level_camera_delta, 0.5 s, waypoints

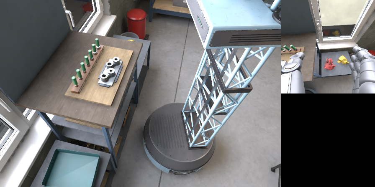R 15 624 1260, -76 59 25, 35 6 93, 152, tips 0 -89 176, 30 87 179, 0 87 179, -30 87 179. Base. Camera 1771, 1 81 59, 100 -2 0

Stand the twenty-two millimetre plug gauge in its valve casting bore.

R428519423502464499466t500516500i500479500m500479500r500479500
